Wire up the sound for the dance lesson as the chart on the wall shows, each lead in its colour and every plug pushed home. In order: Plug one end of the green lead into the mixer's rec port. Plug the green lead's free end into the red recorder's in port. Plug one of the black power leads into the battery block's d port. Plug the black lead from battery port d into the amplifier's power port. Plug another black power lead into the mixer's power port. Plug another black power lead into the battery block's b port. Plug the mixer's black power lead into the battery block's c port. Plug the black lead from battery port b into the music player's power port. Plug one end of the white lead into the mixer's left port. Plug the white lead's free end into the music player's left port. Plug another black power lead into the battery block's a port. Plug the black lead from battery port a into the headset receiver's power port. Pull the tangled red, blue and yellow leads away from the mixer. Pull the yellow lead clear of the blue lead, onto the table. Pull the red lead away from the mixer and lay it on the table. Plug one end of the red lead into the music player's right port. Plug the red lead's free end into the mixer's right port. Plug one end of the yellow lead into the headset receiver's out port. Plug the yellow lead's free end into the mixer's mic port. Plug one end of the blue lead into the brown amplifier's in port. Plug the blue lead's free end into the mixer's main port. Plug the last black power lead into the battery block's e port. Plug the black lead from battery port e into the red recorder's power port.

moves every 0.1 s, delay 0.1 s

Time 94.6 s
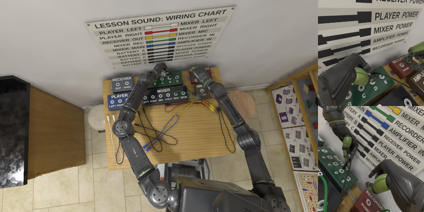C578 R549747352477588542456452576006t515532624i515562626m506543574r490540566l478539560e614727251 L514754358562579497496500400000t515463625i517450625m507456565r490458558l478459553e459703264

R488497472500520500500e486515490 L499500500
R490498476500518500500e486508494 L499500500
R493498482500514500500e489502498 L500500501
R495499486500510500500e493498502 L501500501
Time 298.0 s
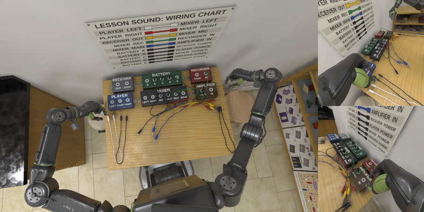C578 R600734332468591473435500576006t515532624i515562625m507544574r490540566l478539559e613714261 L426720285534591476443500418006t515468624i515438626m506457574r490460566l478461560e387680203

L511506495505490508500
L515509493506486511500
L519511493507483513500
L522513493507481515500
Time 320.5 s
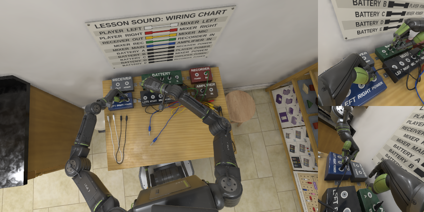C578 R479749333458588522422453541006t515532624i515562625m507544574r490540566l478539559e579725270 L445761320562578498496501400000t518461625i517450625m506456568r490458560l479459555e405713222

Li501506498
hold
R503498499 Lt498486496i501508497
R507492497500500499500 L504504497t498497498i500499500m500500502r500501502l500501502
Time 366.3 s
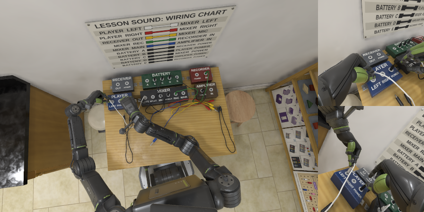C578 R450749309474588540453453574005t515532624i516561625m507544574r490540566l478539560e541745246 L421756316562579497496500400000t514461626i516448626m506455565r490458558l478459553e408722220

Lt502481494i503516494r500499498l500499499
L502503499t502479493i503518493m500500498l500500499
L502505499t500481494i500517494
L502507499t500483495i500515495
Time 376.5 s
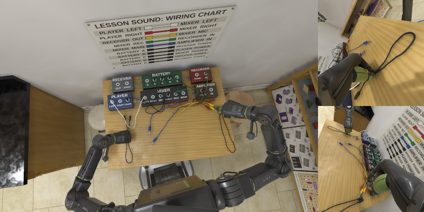C578 R582719285499600500409499542005t515532624i516561625m507544574r490540566l478539560e638712224 L448779261500596526400500501000t515458626i516444627m506456572r490460564l479461557e399731182

Lm500500497r500500497
Lm500500497r500500497l500500498
L497504498m500500497r500500497l500500498
L497504494m500500497l500500498
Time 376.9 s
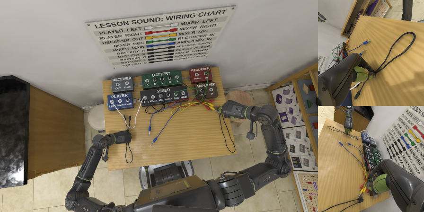C578 R582719285499600500409499542005t515532624i516561625m507544574r490540566l478539560e638712224 L448779261500596526400500501000t515458626i517444627m506456568r490460560l479461554e399731182

R499497500 L497504488m500500497r500499498l500499498
L498504483499500500500m500500497
R499496499 L499503479m500499498
R499496498 L499503478i502515495m500499498r499499499l500499499
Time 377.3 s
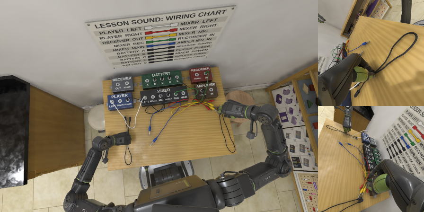C578 R582719286499600500409499542005t515532624i516561625m507544574r490540566l478539560e638711225 L448779258500596527400500500000t515458626i517445627m506456564r491459557l479460552e398730179

L500503478
R499497499 L500503478r499499499l500499499
R499496499 L500503478r500498499
R499496499 L500503479
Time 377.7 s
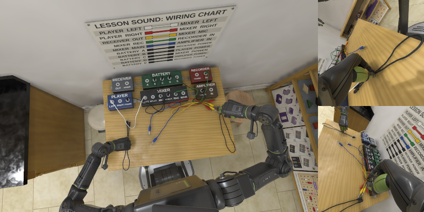C578 R582718285499600500409499542005t515532624i516561625m507544574r490540566l478539560e638711225 L448779250500596527400500500000t515458626i516444627m506455562r490459556l478459551e395727172

R499496499 L500503479
R499496499 L499503478
R499496499 L499503478
R499496499 L500503479
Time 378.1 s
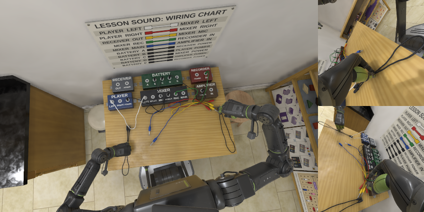C578 R582716285499600500409500542005t515532624i516561625m507544574r490540566l478539560e639710225 L448780242500596527400500500000t515457625i516444627m506455562r490457556l478458551e393722166

R500496499 L500503479
R500496499 L500503483
R499496499 L500502488
R499496499 L499502492
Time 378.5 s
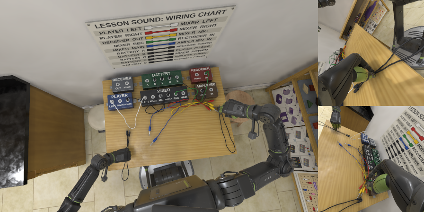C578 R582715285499600500409499542005t515532624i516561625m507544574r490540566l478539560e639709226 L448780235500596527400500500000t515458626i516444627m506455562r490457556l478458551e391716161

R499497499
L499498497
R499501499 L499493497
R500502499 L500485499t501488496i502514495
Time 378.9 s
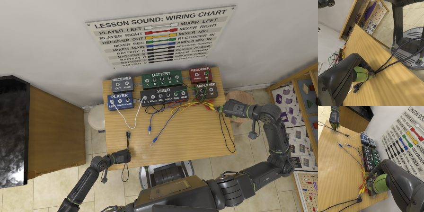C578 R582714285499600500409499542005t515532624i516561625m507544574r490540566l478539560e639708226 L448779233500597526400500500000t515457626i516444627m506455562r490457556l478458551e390715160

R500503499 L500478500t501490497i502513496m500500501r500500501l500500501
R500502500 L498474503499498500500t501495498i502509497m500501503r500501502
R500502500 L496472507498494500500t500504499i500501498m500501504r500501503l501502505
R500502500 L494467513497489500500t500510499i499495499m500501507r500502508l501502507
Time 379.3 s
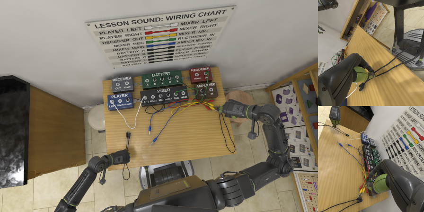C578 R581715285500600500409500542005t515532624i516561625m507544574r490540566l478539560e639709226 L448771234500597525400500499000t515458625i516444627m506455564r490457557l478458551e388710161

R499502499 L491461518496484499500t500510499i499494499
R499502499 L488457523495480499500t500508500l500501504
R500502499 L487456526494478499500t500503500m500500502r500500502l500500502
L486456528494476498500i500499500m500500502r500500502l500500501
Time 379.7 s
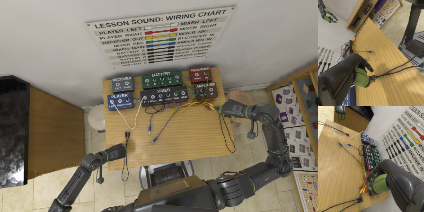C578 R581717285500600500409500542005t515532624i516561625m507544574r490540566l478539560e638710225 L444755241496598519403500477005t515468624i515439625m506456571r490459564l479461559e386706164

R500501500 L485457529494475498500m500500502
R500502500 L485459529494475497500m500500502
R500502499 L485459529495475496500m500500502
R500501499 L486462526496477496500
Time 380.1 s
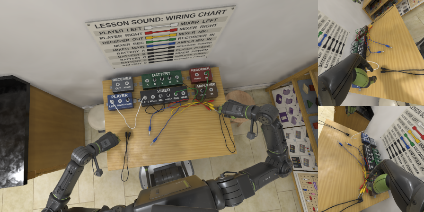C578 R582718285499600500409500542005t515532624i516561625m507544574r490540566l478539560e638711225 L438736253495600508418500443006t515468624i516438625m506456573r490459566l479461560e386708174

R500501499 L488467523496480497500
L490474518497483498500
R499501499 L493481513498488498500
L496490506500494499500
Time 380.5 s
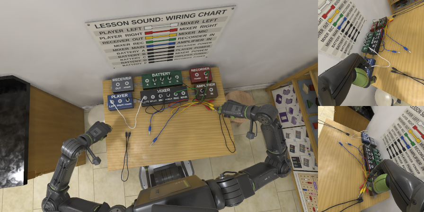C578 R582719285500600500409500542005t515532624i516561625m507544574r490540566l478539560e638712225 L432722263499600500439500421006t515468624i515438625m507456574r490459566l479461560e387708186

R500499498 L499496501500498500500
hold
hold
hold
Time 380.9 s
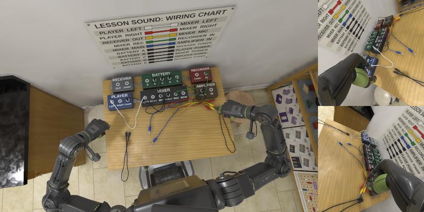C578 R582719285499600500409499542005t515532624i516561625m507544574r490540566l478539560e638712225 L432719265500600499443499418006t515468624i515438625m507456574r490459566l479461560e387707188

hold
L499500499
hold
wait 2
B496502504
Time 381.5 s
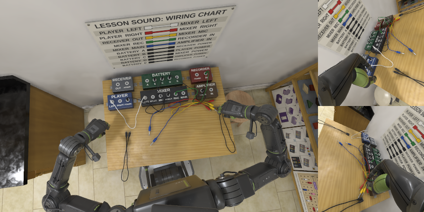C578 R582719285499600500409500542005t515532624i516561625m507544574r490540566l478539560e638712225 L431719265500600499443499418006t515468624i515438625m507456574r490459566l479461560e387707188

B486508517
B473516531
B465520540
B467519538
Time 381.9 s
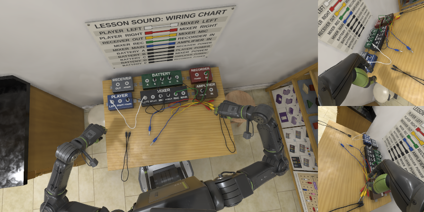C578 R575720284499600499407499538005t515532624i516561625m507544574r490540566l478539560e634712224 L426719256499600499447499415006t515468624i515438625m507456574r490459566l479461560e385707175

B477514527
hold
L504502512499500500500
hold
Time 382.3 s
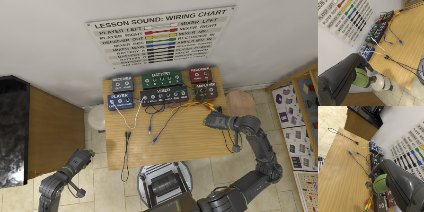C578 R562718271500600501405500530005t515532624i516561625m507544574r490540566l478539560e627712222 L416719232500600501454501411006t515468624i515438625m507456574r490459566l479461560e383707153

hold
hold
hold
hold
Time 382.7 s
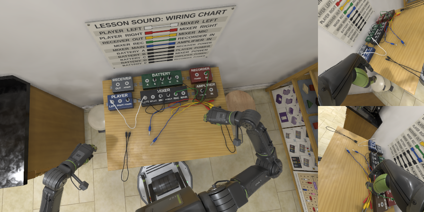C578 R564719276499600500405500530005t515532624i516561625m507544574r490540566l478539560e627712222 L418719237500600499454499411006t515468624i515438625m507456574r490459566l479461560e383707154

hold
hold
hold
R490502497503499499500
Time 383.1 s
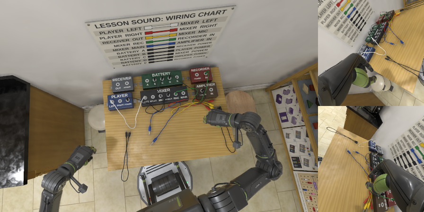C578 R563719275500600500405500530005t515532624i516561625m507544574r490540566l478539560e627712222 L417719236500600500454500411006t515468624i515438625m507456574r490459566l479461560e383707154

R478506494506498499500
R466509492508496498500
R459511492509496498500
R462511493509496498500e503478511
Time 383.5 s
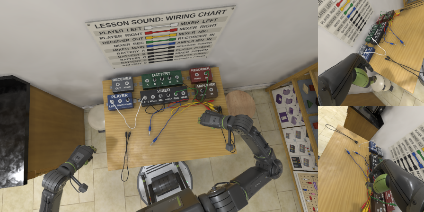C578 R555722274501600507404499527005t515532624i516561625m507544574r490540566l478539560e627710223 L417719236500600500454500411006t515468624i515438625m507456574r490459566l479461560e383707154

R468509495508497499500e506468510
R472508495507497500500e501474512
R473508494507497500500e491501516
R465511493509497499500e476537524
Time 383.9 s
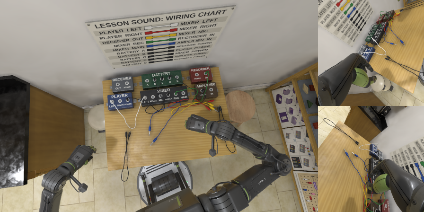C578 R541727272504598519403500522005t515532624i516561625m507544574r490540566l478539560e628699229 L417719236500600500454500411006t515468624i515438625m507456574r490459566l479461560e383707154

R453515492511496499500e457555532
R443517491513494499500
R441519489513494498500
R441519488514495499500
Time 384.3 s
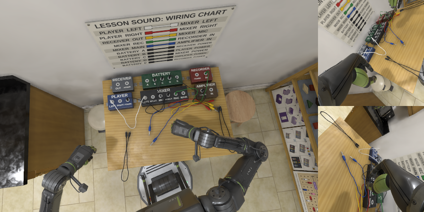C578 R522734270504594534401499516005t515532624i516561625m507544574r490540566l478539560e612718241 L417719236500600500454500411006t515468624i515438625m507456574r490459566l479461560e383707154

R441520488514495500500
R442521487514495500500
R443522488514495499500
R444524488513495500500
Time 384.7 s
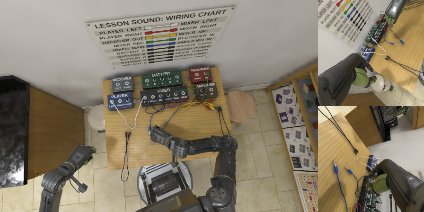C578 R496743266502585552400498508005t515532624i516561625m507544574r490540566l478539560e585735247 L417719236500600500454500411006t515468624i515438625m507456574r490459566l479461560e383707154

R444525488513495500500
R445527488512495500500
R447528488512495501500
R453528489511495501500
